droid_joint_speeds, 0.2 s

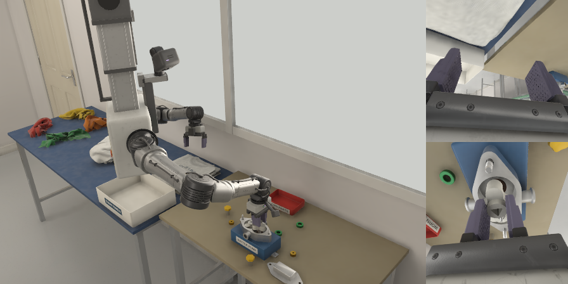R joints 96 72 -117 106 86 -69 -85, 451 -439 136, 0 0 -100, -87 -49 0, 26. L joints 33 57 -39 136 86 -95 118, 326 221 190, -13 -32 -94, 79 -61 9, 94. Torso joints 420. Base. Camera -3 -1705 1173, 19 87 -45, 97 -25 -6

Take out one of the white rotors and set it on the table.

[0.19, 0.09, 0.16, 0.12, 0.11, -0.33, -0.01, 0.84, 0.00, 0.00, 0.00, 0.00, 0.00, 0.00, 0.00, 0.00, 0.000, 0.000, 0.000, 0.00]
